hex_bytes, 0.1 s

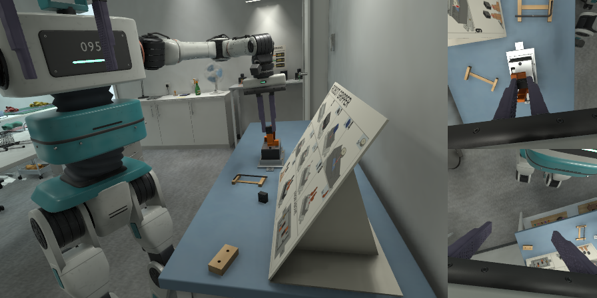R -262 -11 492, 0 100 0, 62 0 78, 128. L 126 231 861, 5 100 -1, -97 5 23, 20. Base. Camera 351, -3 32 95, 99 10 0

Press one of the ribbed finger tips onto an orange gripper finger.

800800800800800800000800806805800800800FFF800800800
